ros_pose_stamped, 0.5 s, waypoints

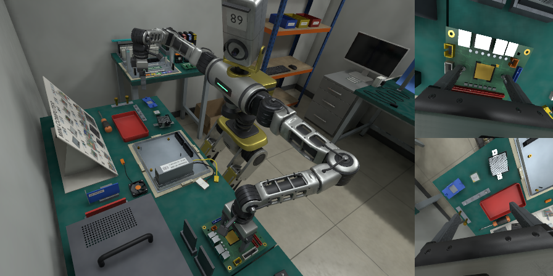R 340 -330 220, 0 0 -100, 26 97 0, 110. L 323 448 42, 0 0 -100, 0 -100 0, 95. Base. Camera 677 675 777, -47 -60 -64, -84 52 13
right_pose: {position: {x: 0.3399, y: -0.3299, z: 0.2200}, orientation: {x: 0.129, y: 0.992, z: 0.000, w: 0.001}}
right_gripper: {position: 0.1100}
left_pose: {position: {x: 0.3234, y: 0.4480, z: 0.0424}, orientation: {x: 1.000, y: 0.000, z: 0.001, w: 0.000}}
left_gripper: {position: 0.0948}
base: {forward: 0.0000, left: 0.0000, turn_left: 0.000}

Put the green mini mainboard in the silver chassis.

right_pose: {position: {x: 0.3399, y: -0.3299, z: 0.2202}, orientation: {x: 0.129, y: 0.992, z: 0.000, w: 0.001}}
left_pose: {position: {x: 0.3263, y: 0.4337, z: 0.1091}, orientation: {x: 1.000, y: 0.004, z: 0.005, w: -0.002}}
left_gripper: {position: 0.0870}
